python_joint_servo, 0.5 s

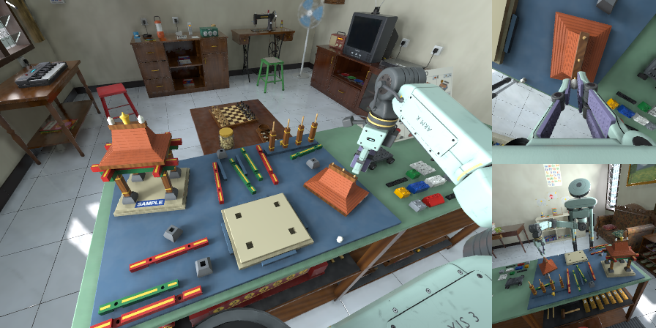R joints 80 102 -82 80 -79 100 -46, 676 -366 156, 0 -1 -100, 74 -68 1, 11. Torso joints 609. Base. Camera 240 -5 567, 75 -4 -66, -6 -100 0
arm.servo_j([1.398, 1.789, -1.425, 1.391, -1.385, 1.746, -0.804])
arm.gripper.move(0.011)
torso.move(0.609)
base.move(0.000, 0.000, 0.000)

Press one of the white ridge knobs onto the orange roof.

arm.servo_j([1.393, 1.777, -1.438, 1.388, -1.394, 1.739, -0.811])
arm.gripper.move(0.000)
